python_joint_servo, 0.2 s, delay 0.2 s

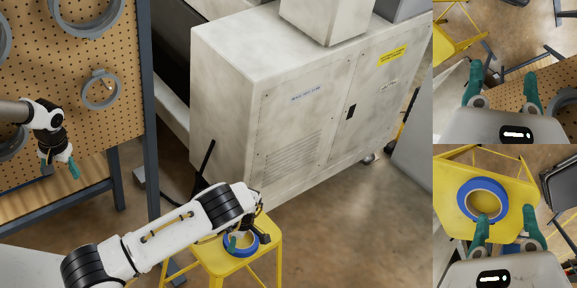R joints 54 72 29 80 -39 40 -86, 453 -423 729, 2 7 -100, -96 27 0, 58. L joints -21 15 0 116 0 49 21, 400 49 968, 0 0 -100, 0 100 0, 72. Torso joints 640. Camera -383 -459 1945, 70 9 -71, 18 -98 5
right.servo_j([0.945, 1.249, 0.505, 1.394, -0.681, 0.691, -1.497])
right.gripper.move(0.058)
left.servo_j([-0.359, 0.258, 0.005, 2.028, -0.003, 0.854, 0.365])
left.gripper.move(0.072)
torso.move(0.640)

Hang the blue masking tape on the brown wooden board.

right.servo_j([0.876, 1.282, 0.442, 1.362, -0.722, 0.661, -1.442])
left.servo_j([-0.359, 0.258, 0.006, 2.028, -0.003, 0.855, 0.366])
